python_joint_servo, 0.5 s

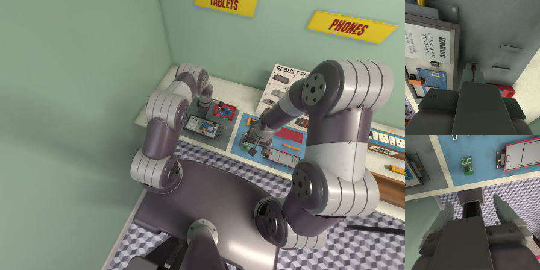R joints -19 23 22 122 0 13 20, 338 -91 165, 0 0 -100, 0 -100 0, 94. L joints 2 56 35 59 -1 29 88, 516 208 18, 1 1 -100, 100 -1 1, 7. Torso joints 810. Camera 1 23 842, 41 16 -90, 36 -93 0
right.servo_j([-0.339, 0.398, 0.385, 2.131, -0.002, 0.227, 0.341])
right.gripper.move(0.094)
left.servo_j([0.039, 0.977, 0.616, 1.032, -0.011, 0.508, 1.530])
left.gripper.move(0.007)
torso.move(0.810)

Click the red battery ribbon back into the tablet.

left.servo_j([0.040, 0.882, 0.624, 1.095, -0.010, 0.532, 1.529])
left.gripper.move(0.000)
